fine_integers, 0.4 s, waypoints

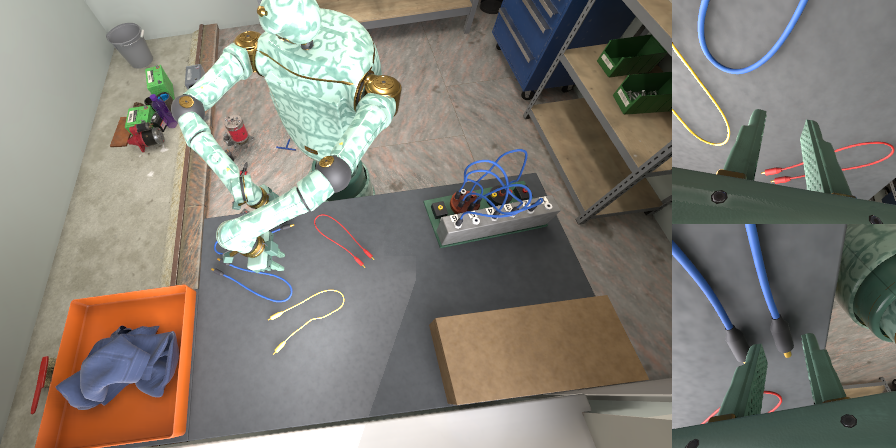R 438 60 35, -25 23 -94, -68 -73 0, 31. L 594 180 96, -18 29 -94, -85 -53 0, 31. Base. Camera 778 563 1028, -36 -28 -89, -51 86 -7
43764,6033,3494,-27741,10861,4914,3141,59386,18039,9589,-25649,14298,4529,3126,0,0,0

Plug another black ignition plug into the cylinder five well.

43966,5931,1124,-27683,10982,4915,3141,59383,18046,9591,-25649,14299,4528,3126,0,2,1
